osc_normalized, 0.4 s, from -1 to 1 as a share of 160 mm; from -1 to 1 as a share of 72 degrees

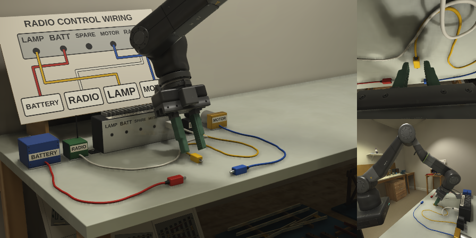R 559 -91 31, -30 34 -89, -75 -66 0, 30. Camera 391 922 355, 18 -95 -25, -98 -18 -2

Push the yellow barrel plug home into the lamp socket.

[-0.024, 0.023, -0.065, 0.001, 0.001, 0.004, 0.46]
